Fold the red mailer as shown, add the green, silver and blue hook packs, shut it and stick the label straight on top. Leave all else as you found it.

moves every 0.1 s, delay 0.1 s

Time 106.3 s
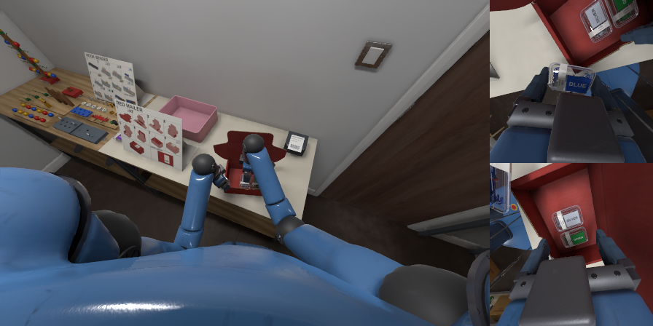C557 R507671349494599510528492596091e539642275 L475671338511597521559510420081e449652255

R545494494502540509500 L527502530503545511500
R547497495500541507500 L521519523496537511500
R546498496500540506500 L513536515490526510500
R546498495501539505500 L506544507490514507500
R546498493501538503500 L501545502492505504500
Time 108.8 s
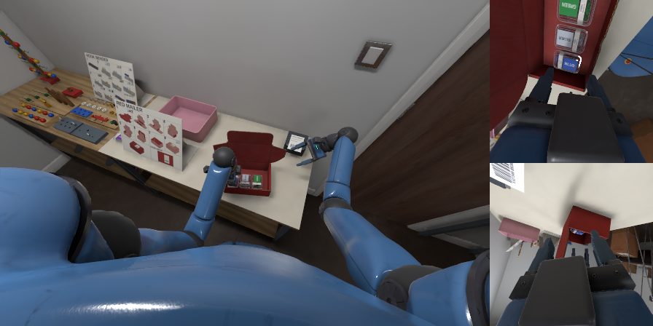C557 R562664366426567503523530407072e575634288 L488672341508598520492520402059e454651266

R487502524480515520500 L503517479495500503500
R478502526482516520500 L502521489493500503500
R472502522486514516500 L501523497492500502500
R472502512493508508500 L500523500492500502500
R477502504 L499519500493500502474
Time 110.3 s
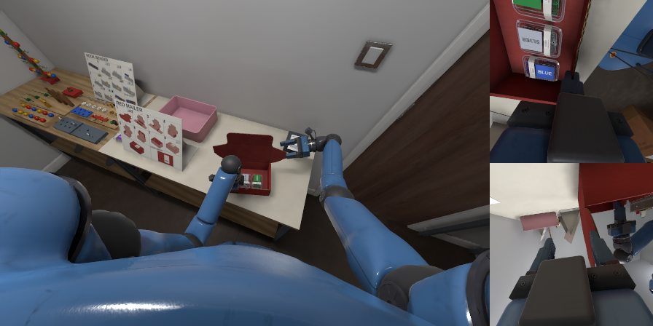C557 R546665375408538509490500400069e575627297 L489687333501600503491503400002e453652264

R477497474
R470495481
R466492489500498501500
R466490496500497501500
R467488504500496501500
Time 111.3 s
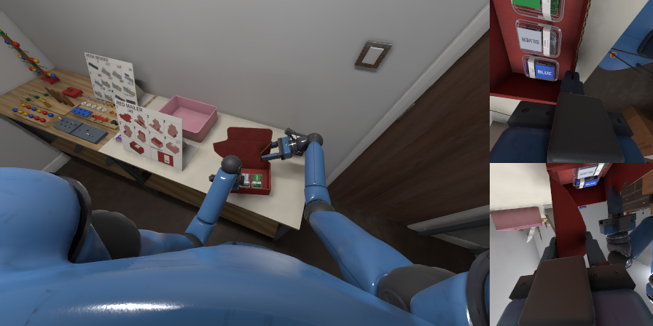C557 R522659367407538502498500400043e563637287 L489687333500600503491503400002e453652264

R500500502500501500490
R500500501500500500490
R500500501500500500495
R500500500500500500495
R500500500500500500495
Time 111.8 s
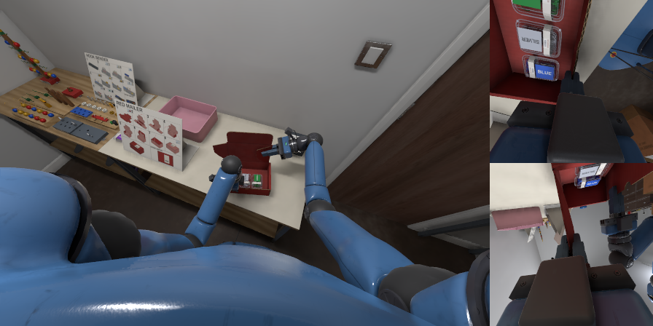C557 R522659368407538502498500400009e563637288 L489687333500600503491503400002e453652264

R500500500500500500495
R500500500500500500495
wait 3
L501500500501500499521
L501498500503500498500
L500489500505500497500
L498477501506500495518
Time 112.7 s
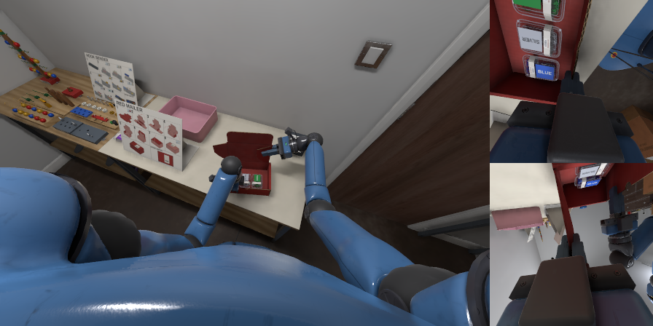C557 R522659368407538502498500400009e563636288 L489686333501600506491506401009e452652262

L489469506507500492500
L478466512508500489492
L468473517506499487500
L461482520504499486494
L459485522504499486500
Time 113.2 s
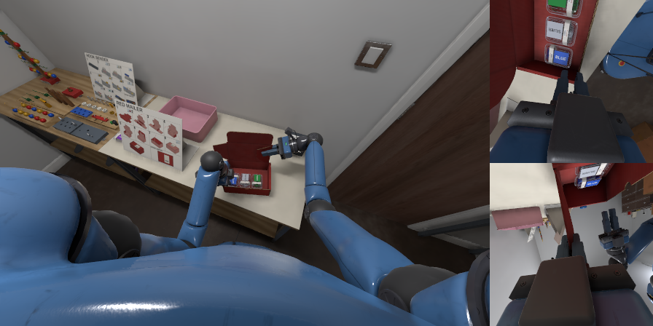C557 R522659368407538502498500400009e563637288 L480671338518597517494519402015e450652260

L458485523504498486500
L458485522505497486500
L459486523505497487491
L465486530503498488500
L474487538501499489500
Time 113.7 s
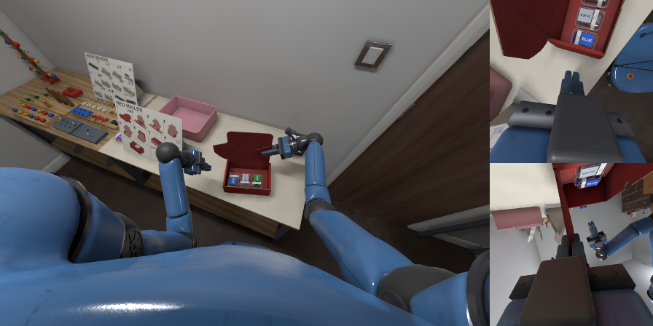C557 R522659368407538502498500400009e563637288 L457663351543587526504527404000e446651268

L489491545497501491500
L503494549494503494500
L515495547492504497500
L525496540491505498500
L538497521493505498500
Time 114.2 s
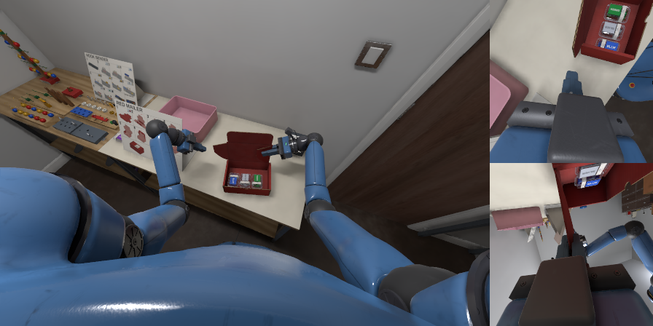C557 R522659368407538502498500400009e564636288 L454658377557580516503517402000e439640299

L544499500496503498500
L526500484500500499500
L504500475503498499500
L497500471503497499500
L502501471503498499500
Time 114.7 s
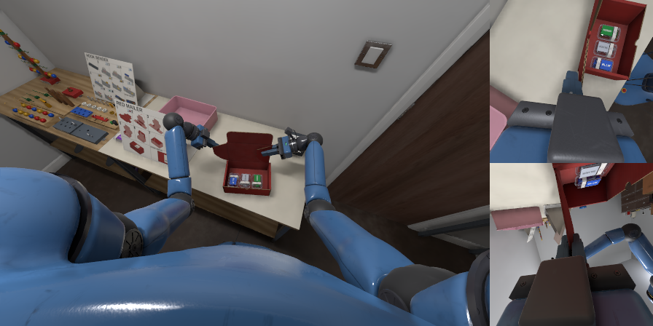C557 R522659368407538501498500400009e563636288 L467658375560579512501514401000e443643295

L511501473
L518501475499501499500
L523500480498502498500
R500500500501503500500 L524501485498502499500
R499501494509503500500 L515505485498502500500
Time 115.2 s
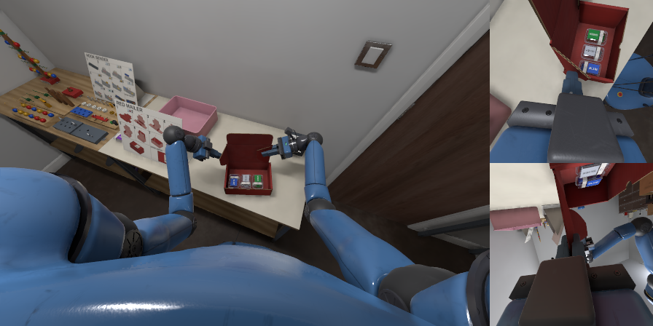C557 R522659368407538500500500400009e563636289 L473658361561578514503516401000e446648282

R499502488518502499500 L504510483498502501500
R498503483521501498500 L500512484498501501500
R497505483522501498500 L499513485498501501500
R497507484522501499500 L499515487498502501500
R497508484522500499500 L499517488497502501500
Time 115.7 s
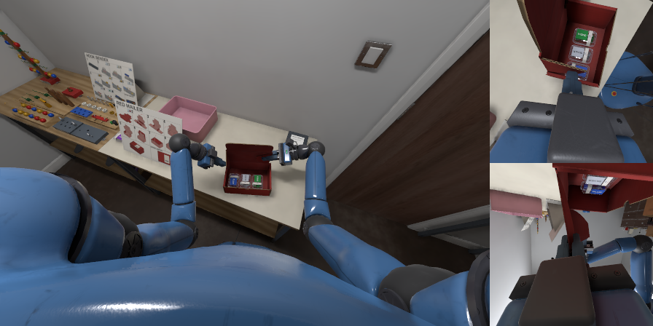C557 R522660361408538513498530405009e562644275 L477663353560579510500512401000e447650275

R497510485522500498500 L499517489496502501500
R497511486522500498500 L499518491496503502500
R498512486521500499500 L500518493496503502500
R498512488520500499500 L500518494496503501500
R498508493512500499500 L500511496
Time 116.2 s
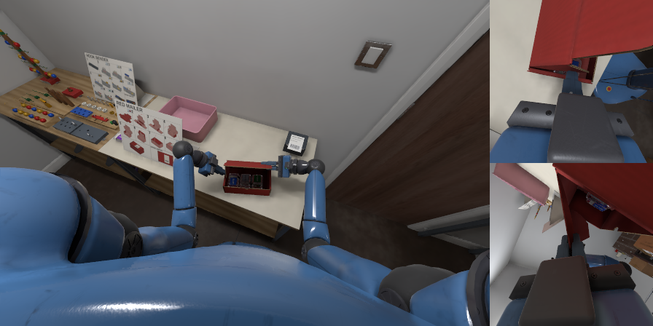C557 R521665353410532530500569428009e559650255 L476674347558581500494504400000e448651271

R499504497
hold
R499501500500500500500
R499501500 L499499500
L491494500503498499500
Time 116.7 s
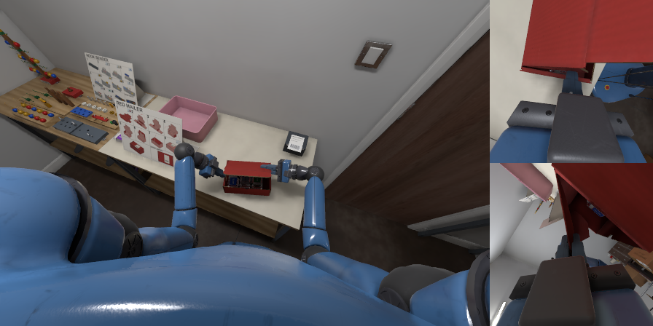C557 R521667351410530532501574433009e558651254 L476676346558581499493503400000e448651271

L482487500507496500513
L478474499512494504500
L480461499516493510535
R499502498502500500500 L490454499519493515500
R499504497504500500500 L502453500520494518537
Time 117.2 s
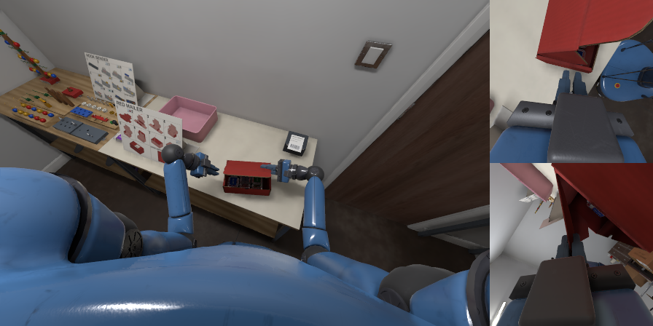C557 R521667351410530532501574433009e558651254 L467664346552584518501521402017e448652265

R500504497505500500500 L516458500518495519500
R500504497505500500500 L529466499515496517517
R500504497505500500500 L540481498509498512500
R500504498505500500500 L547495498503499508508
R500503499 L550501498501499507500
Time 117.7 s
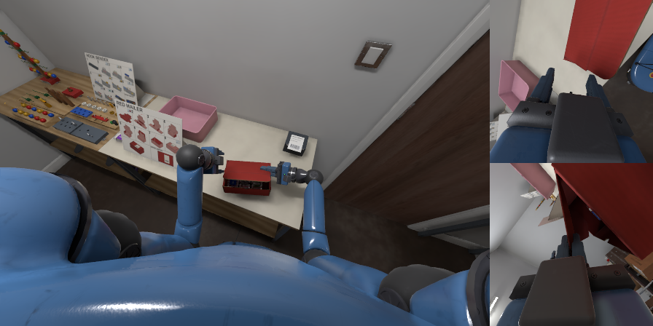C557 R520668350410527535501580440009e558651251 L478644345522585548498549413063e451652264

L550502497501499506509
L550502497502500506500
L547504495501500505500
L528511488499499504500
L508520483496499503500
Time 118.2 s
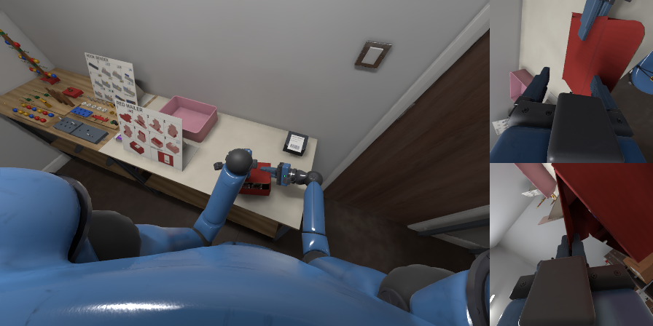C557 R520669350410527536501582442009e558651250 L506646343510586550493551414080e461650270

L499527486494500502500
L498531493494499502500
R500498502499501500500 L499532502495499502500
L500531510496500502500
L500526519
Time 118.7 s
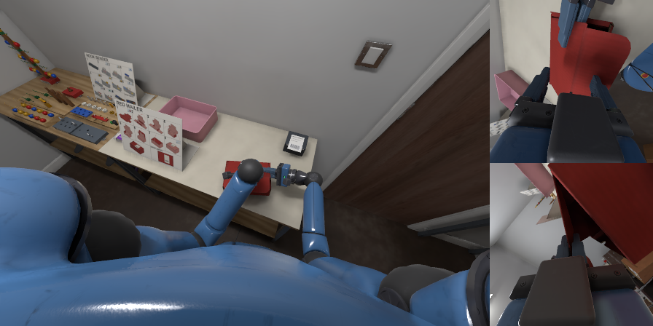C557 R520670349410527535502583444009e558651250 L508659339505590544492544411079e459651266

L501520525
L500511518
hold
hold
hold
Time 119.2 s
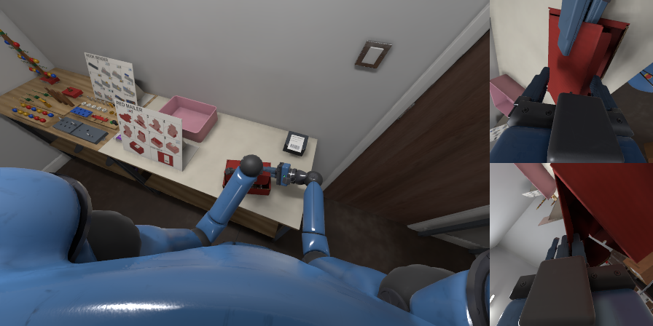C557 R520669350411527536501582443009e558651250 L508667346504591541492542409080e460651268

hold
R500503497504499500500 L499505500
R500506495508499500500 L499509498
R499507494509499499500 L499510497
R499508494509499499500 L499510496
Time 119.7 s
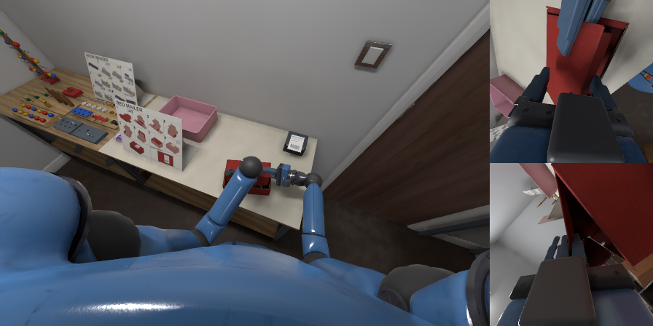C557 R520671349411524539502586450009e557652248 L508670345504591542492542410081e458651266

R499508495509499499500 L499510496
R500508495509499499513 L499508496500500500494
L498505492497500500500
L496501488494500500489
R500501499 L495499486492500501500
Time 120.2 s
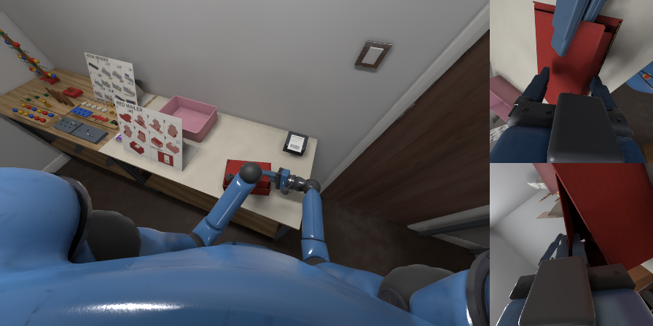C557 R520674347411520541503592462022e557652245 L508674342504592539492539408080e457651264

R501500499 L495499487493500501500
R506499497 L497500492495500500500
R512497494501500500500
R520495491
R526493489
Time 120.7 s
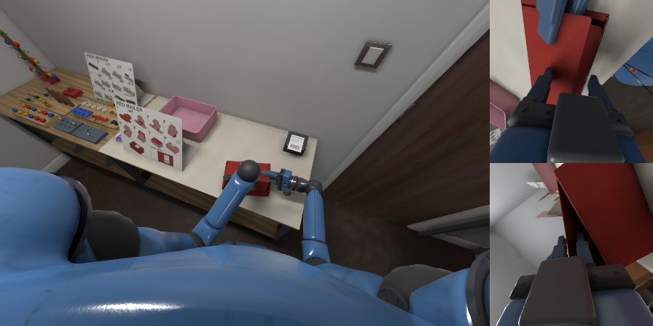C557 R523673346411520541504592462022e557652244 L506673337503595531491531405070e457651265

R528493487
R528494487
R528494488
R527493488 L500502499
R524488492 L500509500496500500500
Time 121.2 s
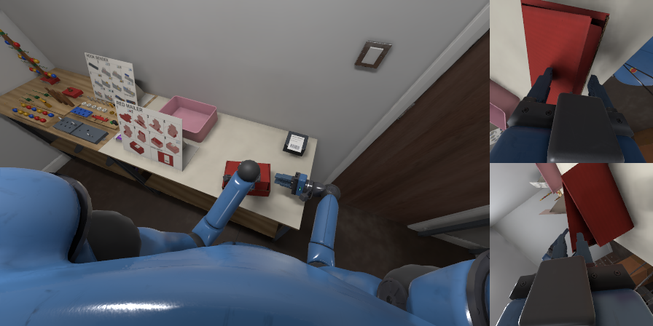C557 R538670339411520541504593462022e557652242 L506673337503595531491531405070e457651265

R519484497 L501517500492500501500
R514486500 L502519501490500501500
R510490500 L502518501491500501500
R505494500 L501513501495500500500
L500509500
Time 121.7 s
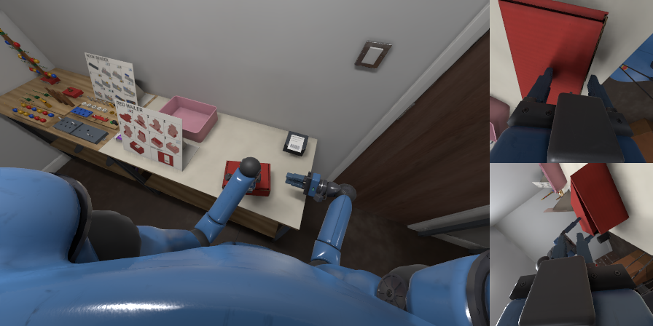C557 R548663336411520541504593462022e559652244 L507681337501598519491519402070e459651268

L500507500
L500506500
L500506499
hold
hold
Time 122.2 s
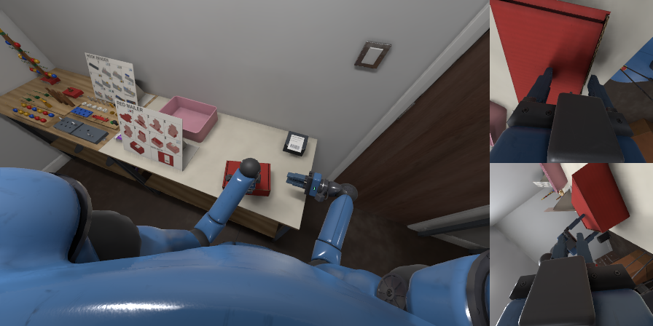C557 R548662337411520541504593462022e559652245 L507683338502598519491519402070e459651268

hold
R501501504503497494500 L500495499
R502503507506493486500 L498485500499500499491
R503504511509489478500 L491473505502500498500
R504505514512487472500 L481469508502500497474
